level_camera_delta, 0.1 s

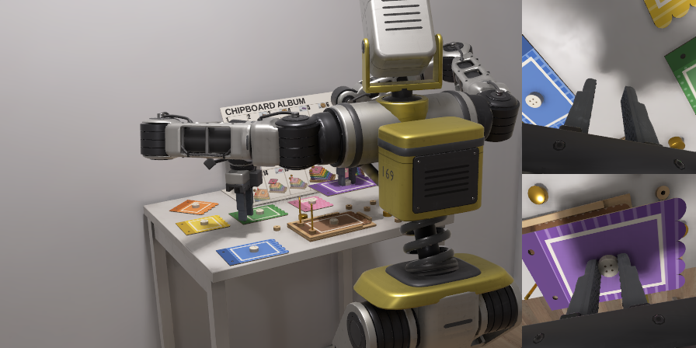R 191 537 1709, 0 100 0, 90 0 43, 20. L -71 593 1654, 0 100 0, 39 0 92, 29. Base. Camera 653, -2 29 96, 100 5 0

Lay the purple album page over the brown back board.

R493500477499500500480 L497503500500499500500 B500500500
